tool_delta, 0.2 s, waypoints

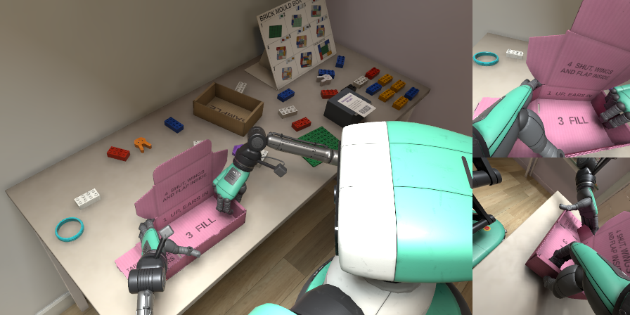R 35 916 671, 3 100 6, -70 6 -72, 5, tips 17 36 123, 23 57 123, 6 56 123, -11 43 54, -23 42 50. L -104 896 559, 57 61 55, 75 -12 -65, 96, tips 15 36 107, 20 -129 107, 4 -131 108, -12 -131 104, -31 -125 83. Base. Camera 945, 4 73 69, 100 -5 0

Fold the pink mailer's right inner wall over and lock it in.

R501499516500503500495t501517494i499495499m499496499r501499503l501500500 L494496504501500503499t485494502i504502502m500500500r500499499l500500501 B500500500
